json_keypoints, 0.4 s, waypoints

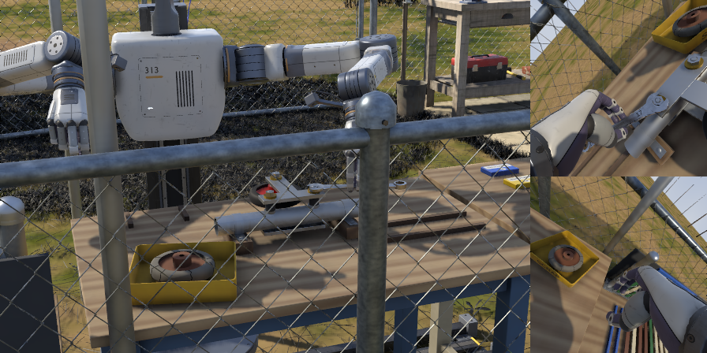R 609 -205 223, 0 0 -100, 100 0 0, 45, tips 15 17 124, 24 76 126, 6 77 125, -10 40 66, -21 39 59. L 591 360 116, 0 0 -100, -98 17 0, 12, tips 14 -32 124, 24 -59 126, 6 -60 124, -11 -43 56, -22 -42 51. Base. Camera 2090 -86 651, -94 16 -31, 17 98 -2
{"right": {"points": [608.3, -204.8, 343.2, 576.2, -204.7, 223.1, 640.8, -205.0, 223.2], "thumb": [14.7, 16.8, 124.1], "index": [23.7, 76.2, 125.6], "middle": [6.2, 76.7, 124.9], "ring": [-9.8, 40.0, 66.0], "little": [-21.3, 38.8, 59.3]}, "left": {"points": [590.5, 360.0, 236.2, 574.9, 362.6, 116.1, 606.8, 356.9, 116.2], "thumb": [14.5, -32.1, 124.4], "index": [23.6, -59.2, 125.6], "middle": [5.5, -59.8, 124.4], "ring": [-10.5, -42.7, 56.1], "little": [-21.9, -42.0, 51.3]}, "base": [0.0, 0.0, 0.000]}

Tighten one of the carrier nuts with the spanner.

{"right": {"points": [608.8, -205.2, 343.1, 576.6, -205.0, 223.1, 641.2, -205.3, 223.2], "thumb": [14.8, 16.9, 124.2], "middle": [6.3, 76.6, 124.9], "ring": [-9.8, 40.1, 65.2], "little": [-21.0, 38.9, 58.5]}, "left": {"points": [615.1, 351.5, 236.5, 606.0, 355.7, 116.5, 624.2, 346.6, 116.5], "thumb": [17.2, -53.7, 116.4], "index": [21.8, -48.6, 121.7], "middle": [5.5, -52.5, 121.3], "ring": [-10.7, -43.0, 55.8], "little": [-21.2, -41.1, 52.0]}}
